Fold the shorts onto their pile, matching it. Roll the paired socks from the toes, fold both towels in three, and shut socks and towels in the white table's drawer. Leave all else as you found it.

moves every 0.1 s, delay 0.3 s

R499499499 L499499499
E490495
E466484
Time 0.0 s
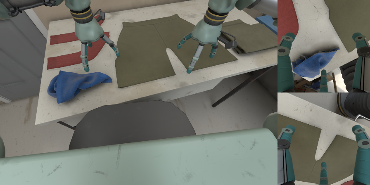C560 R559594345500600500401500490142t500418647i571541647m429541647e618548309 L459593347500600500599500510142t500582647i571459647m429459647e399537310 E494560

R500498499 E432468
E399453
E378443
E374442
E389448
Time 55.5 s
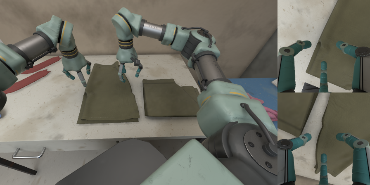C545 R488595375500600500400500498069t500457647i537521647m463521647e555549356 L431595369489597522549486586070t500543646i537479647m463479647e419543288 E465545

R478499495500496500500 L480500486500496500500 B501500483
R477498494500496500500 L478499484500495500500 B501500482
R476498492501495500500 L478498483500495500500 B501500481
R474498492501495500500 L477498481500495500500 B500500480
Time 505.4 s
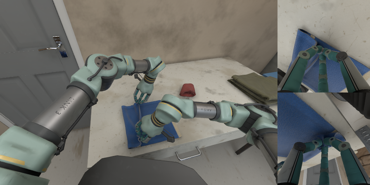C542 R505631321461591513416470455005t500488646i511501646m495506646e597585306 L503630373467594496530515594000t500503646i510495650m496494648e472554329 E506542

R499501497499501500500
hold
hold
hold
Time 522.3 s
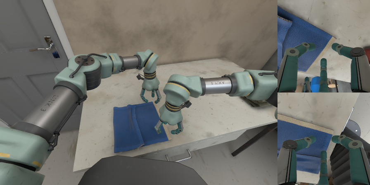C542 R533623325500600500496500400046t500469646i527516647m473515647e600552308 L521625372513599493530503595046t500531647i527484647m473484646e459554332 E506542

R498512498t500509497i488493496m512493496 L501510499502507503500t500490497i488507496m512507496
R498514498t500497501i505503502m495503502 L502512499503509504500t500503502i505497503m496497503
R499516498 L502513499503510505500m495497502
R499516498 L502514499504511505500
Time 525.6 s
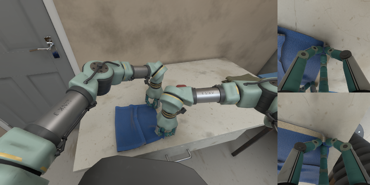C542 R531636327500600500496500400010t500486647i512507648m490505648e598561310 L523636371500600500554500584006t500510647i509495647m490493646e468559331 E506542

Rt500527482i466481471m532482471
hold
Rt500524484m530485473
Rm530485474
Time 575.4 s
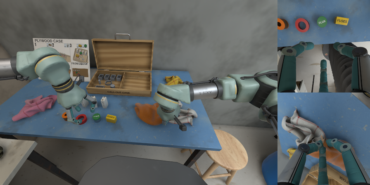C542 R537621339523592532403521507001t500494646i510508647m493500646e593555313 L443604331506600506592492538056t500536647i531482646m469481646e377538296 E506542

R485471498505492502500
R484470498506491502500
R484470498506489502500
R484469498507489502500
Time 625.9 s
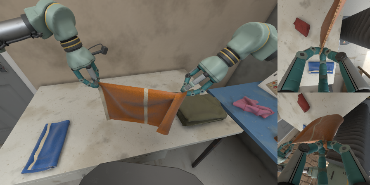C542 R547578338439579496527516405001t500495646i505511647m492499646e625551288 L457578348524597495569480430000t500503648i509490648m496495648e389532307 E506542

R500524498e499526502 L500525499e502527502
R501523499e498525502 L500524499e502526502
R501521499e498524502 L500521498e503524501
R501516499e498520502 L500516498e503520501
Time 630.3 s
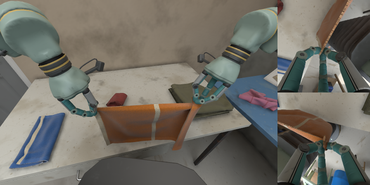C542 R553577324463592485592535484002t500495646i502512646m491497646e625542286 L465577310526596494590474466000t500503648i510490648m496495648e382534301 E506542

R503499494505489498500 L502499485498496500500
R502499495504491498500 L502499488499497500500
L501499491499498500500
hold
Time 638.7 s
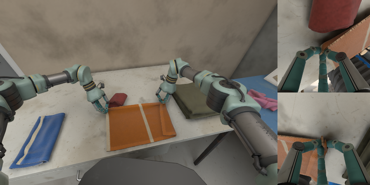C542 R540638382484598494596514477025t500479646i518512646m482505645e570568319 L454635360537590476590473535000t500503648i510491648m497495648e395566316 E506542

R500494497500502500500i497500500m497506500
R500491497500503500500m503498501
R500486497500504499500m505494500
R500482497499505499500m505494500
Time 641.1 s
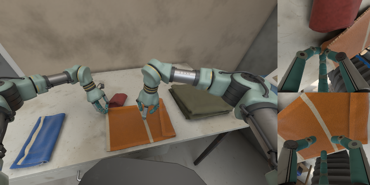C542 R507622343491600499569505427042t500471646i525515646m475515646e578562318 L454636360537590476590473535000t500503648i510491648m497495648e395566316 E506542

R453510462500511499500
R454509463500510499500
R457509465499510499500
R459509467499509499500
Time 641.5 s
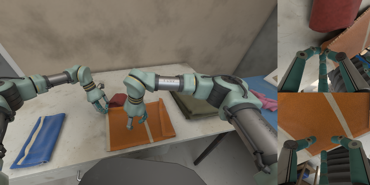C542 R492625331493600499559503419042t500471646i525515646m475515646e565565320 L454636360537590476590473535000t500503648i510491648m497495648e395566316 E506542

R463509471500508499500
R467508475500507499500
R473507480500505500500
R479505484500504500500
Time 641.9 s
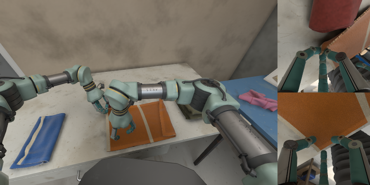C542 R479628321495600499551502414042t500471646i525515646m475515646e552569320 L454636360537590476590473535000t500503648i510491648m497495648e395566316 E506542

R487503490
hold
R498500497
hold
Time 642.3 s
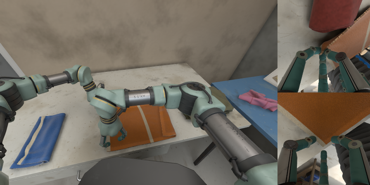C542 R471631316495600499546501411042t500471646i525515646m475515646e544571319 L454636360537590476590473535000t500503648i510491648m497495648e396566316 E506542

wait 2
R501501499
R500505499500500499500
R500509498
R499512498500500498500
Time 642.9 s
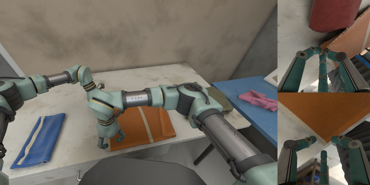C542 R470631315495600499546502411042t500471646i525515646m475515646e544571319 L454636360537590476590473535000t500503648i510491648m497495648e396566316 E506542

R499514498501500498500e494510498
R499515498501500497500e493513497
R499515498e493513497
R499513498501500498500e492510497
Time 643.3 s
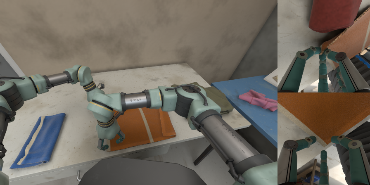C542 R470634315497600499546501411042t500471646i525515646m475515646e542573318 L454636360537590476590473535000t500503648i510491648m497495648e396566316 E506542

R500511498e494506498
R500509498501500498500e495505498
Re497502499
hold
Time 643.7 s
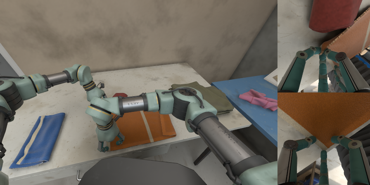C542 R470638315499600500546500411042t500471646i525515646m475515646e540576317 L454635360537590476590473535000t500503648i510491648m497495648e396566316 E506542

hold
hold
R501501500t500504500i497498500m503498500
R501502501t500505500
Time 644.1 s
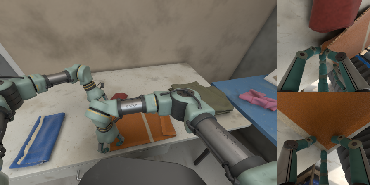C542 R470640315500600500546500411042t500471646i525515646m475515646e539576317 L454635360537590476590473535000t500503648i510491648m497495648e396565316 E506542

R501502502i496498500m504498500
R501501502t500505500i496498500m504498500
R502501502t500505500m503498500
R502501502t500505500i497498500m503498500
R502501502t500505500i497497500m503498500
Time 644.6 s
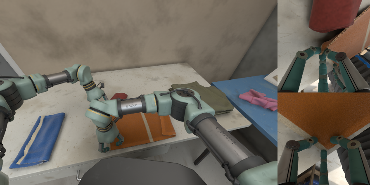C542 R469640315500600501546500411035t500475646i522513646m478513646e539576317 L454635360537590477590473535000t500503648i510491648m497495648e395566316 E506542

R502501502t500505500i497497500m503498500
R502501502t500505500i497498500m503498500
R502501502t500505500i497498500m503498500
R502501502t500505500i497498501m503498501
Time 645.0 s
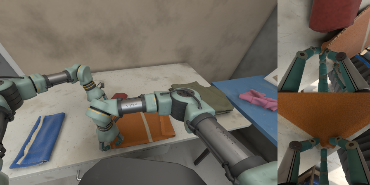C542 R470640316500600501546500411025t500481647i518511646m482511646e539576317 L454635360537590476590473535000t500503648i510491648m497495648e396566316 E506542

R503501502t500505500i497498501m503498501
R503501503t500505500i497497500m504498500
Rt500505500i496497500m505497500
R502501503t500506500i496497500m505497500
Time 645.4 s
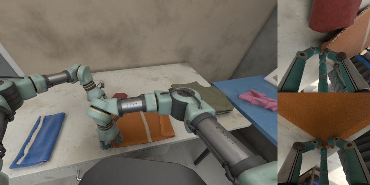C542 R470640317500600501546500411017t500486647i515509647m485509647e540576318 L454635360537590476590473535000t500503648i510491648m497495647e396566316 E506542

R502501502t500506500i496497500m505497500
Rt500506499i495497499m501499499
Rt500502499i495496500
Ri496497499
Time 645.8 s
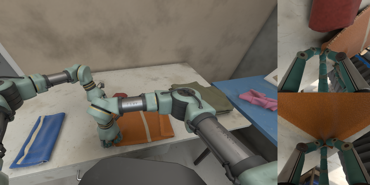C542 R470640318500600501546500411009t500491648i512507647m487508648e540575318 L454635360537590476590472535000t500503648i508490647m497495647e396566316 E506542

Rt500512493i487491491m516490491
Rt500522486i476485480m528484481
Rt500529480i468480471m535480471
Ri470482473
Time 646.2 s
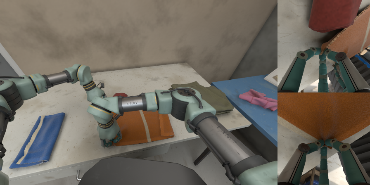C542 R470640319500600500546500411007t500493647i510507648m487508647e540575318 L454635360537590476590473535000t500503648i508490647m497495647e395566316 E506542

Ri475486478
hold
hold
R503497498500502501500 L502495500500499501500
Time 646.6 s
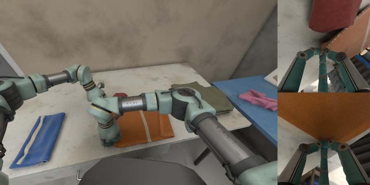C542 R470640319500600501546500411000t500495647i504502643m489508646e540575318 L454635360537590476590473535000t500503648i508490647m497495647e396566316 E506542

R504492498500503501500 L502492501499498502500
R505486498500505502500 L504488503499497503500
R505482498500506502500 L504485503498496504500
R505481498500506503500 L505485503499496504500e508488506
R504483498501505502500 L504487502499497504500
R503488499 L503491501499498502500
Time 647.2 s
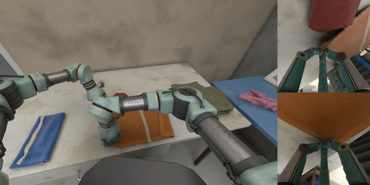C542 R471638319499600501543501410000t500494647i503502643m489508646e542574318 L455633361536590476589474537000t500503648i508490647m497495647e397564317 E506542

hold
R501497499500501500500
L501498499
hold
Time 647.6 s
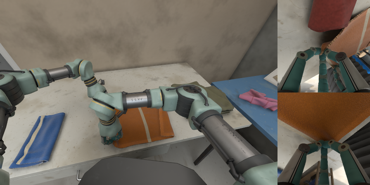C542 R472633318497600501539502408000t500494647i503502643m489508646e544572319 L456629362533591476589478540000t500503648i508490647m497495647e398561318 E506542

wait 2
R501498498t500527481m532480473
R500497498t500515489i486492488m522486483
R500497497500499501500t500489498i508505500m499499496
R499496496500498501500t500475500i525514504m483509500
R499496495t500476501i528517505m480511501
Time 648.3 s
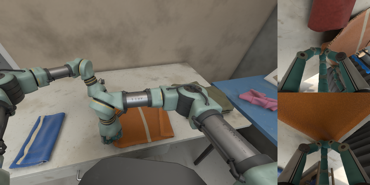C542 R472633318497600501538502408000t500494647i503502643m489508646e544572319 L456629362533591476589478540000t500503648i508490647m497495647e398561318 E506542

R498496495499497501500t500479501i523514504m481510502
R498495495t500491500i509506501m491505501
R498495495499497500500m498501500
R498495494500497500500i499500500
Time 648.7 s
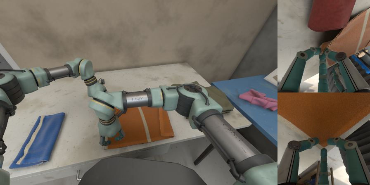C542 R471632318496600501539502408043t500471647i526514646m474515646e544572319 L456629362533591476589478540000t500503648i508490647m497495647e398561318 E506542

R498495494500497500500
R499495494500497501500
R499495495
R499496495499498501500
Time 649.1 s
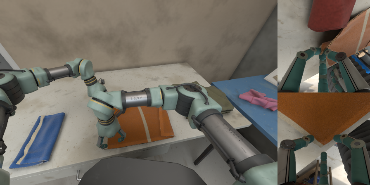C542 R470631316496600500542502409055t500465647i531518647m470518647e543571319 L456629362533591476589478540000t500503648i508490647m497495647e398561318 E506542

R499496496
R499497496499498500500
R499497497
hold
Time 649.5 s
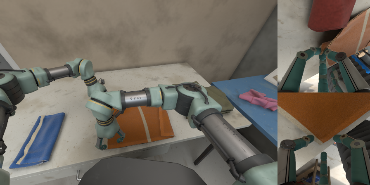C542 R470630315495600500544502410054t500465647i530518647m470517647e542571319 L456629362533591476589478540000t500503648i508490647m497495647e398561318 E506542

hold
hold
R501501499t500503500i497498500m503498500 L500500498
R500504501501501500500t500506499i492495498m508495498 L500502498
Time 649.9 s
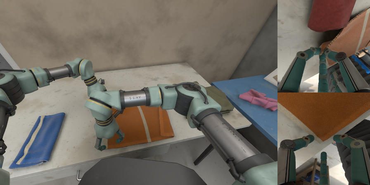C542 R469630314496600499546501411054t500465647i530518647m470517647e542571319 L456629362533591476589478540000t500503648i508490647m497495647e398561318 E506542

R499509502501503499500t500503500i498499500m502499500 L499505497501500500500
R499512503501504498500t500508498i490494497m510495497 L499506496501501499500
R498514504500504498500t500499501i502501501m498501501 L499508496
R498515504500504498500 L498508496501501498500
R498515505501504498500t500496501 L499508496501501499500
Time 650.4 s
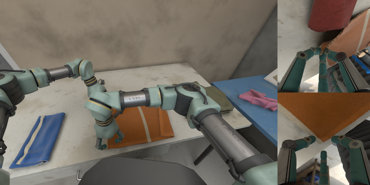C542 R469631315496600499544501410044t500469646i526515646m474515646e541572318 L455630362533591476589478540000t500503648i508490647m497495647e398562318 E506542

R498514504501504498500 L499508496501501499500
R499512504501503498500m499501500 L499507496501501499500
R499509503 L499505496
L500502497500501499500
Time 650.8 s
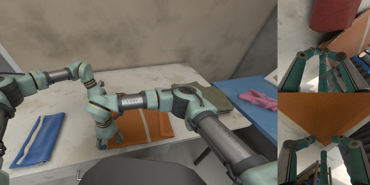C542 R468636316498600500540500409046t500468647i527516647m473515647e539574318 L455633361535591477589476539000t500503648i508490647m497495647e397563317 E506542

R500502500500501500500
hold
L501499499
hold
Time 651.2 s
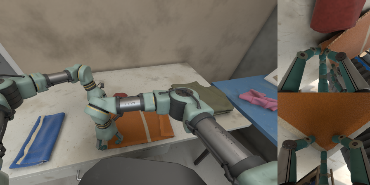C542 R468640318500600500539500408047t500468647i527516647m473516647e538575317 L454635360535591477589475538000t500503648i508490647m497495647e396564316 E506542

hold
R501500499t500504500i496498500m503498500
R501502500t500505500i495497500m504497500
Rt500505500
Rt500505500i495497500m504497500
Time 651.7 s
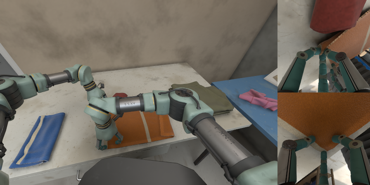C542 R468640318500600500538500407046t500469647i527516647m473516647e538576317 L454635360535590476589475538000t500503648i508490647m497495647e396565316 E506542

R500501500t500505500i495497500m504498500
Rt500505500i495497500m504498500
R500501500t500505500i495497500m504498500
Rt500505500i495497500m504498500
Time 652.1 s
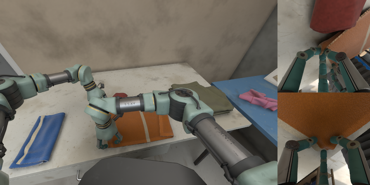C542 R468640318500600500538500407034t500475646i522513647m478513647e538576317 L454635360535590476589475538000t500503648i508490647m497495647e396565317 E506542

Rt500505500i495497500m504497500
R501501499t500505500i495497500m504497500
R501501500t500505500i495497500m504497500
Rt500505500i495497500m504498500
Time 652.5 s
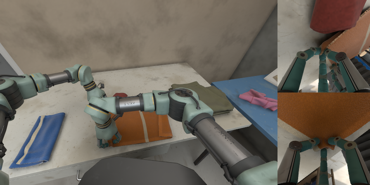C542 R468640319500600500538500407024t500480646i517510647m482511647e538576317 L454635360535590476589475538000t500503648i508490647m497495647e396565317 E506542

R500501500t500505500i495497500m504498500
Rt500505500i495497500m505498500
R500501500t500505500i495497500m505497500
Rt500505500i495497500m505497500
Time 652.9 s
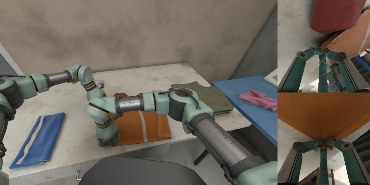C542 R467640319500600500538500407012t500487647i512507647m486508647e538576317 L454635360535590476589475538000t500503648i508490647m497495647e396565317 E506542

Rt500501499i498499499m506496499
Rt500507496i491494495m509495495
Rt500518490i478487485m522487485
Rt500527483i468481473m532482474
Rt500529481i465480469m534481470
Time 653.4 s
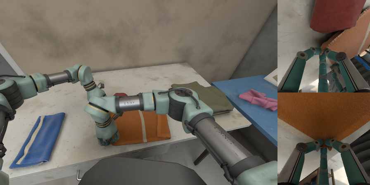C542 R467640319500600500538500407008t500488648i510506648m488506648e537575317 L454635360535590476589475538000t500503648i508490647m497495647e396565317 E506542

hold
Ri466481470m533481471
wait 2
R502497499500502500500 L502494499500498502500
R504493500500504500500 L503489500499497503500
R506487500500507501500 L506483502499494505500
R508482501501510501500 L509479503498493506500
R509478501501512502500 L512476504497490507500
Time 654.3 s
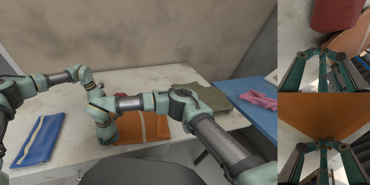C542 R467640319500600500537500407004t500490647i508505647m490506647e538575317 L455635360535591477589476538000t500503648i508490647m497495647e396564317 E506542

R511477501501514502500 L513476505497489508500
R512478501500516502500e514496503 L515476506496488509500
R512480501500517502500e514499502 L516478507496488510500
R514483502500518503500 L518480508497487511500
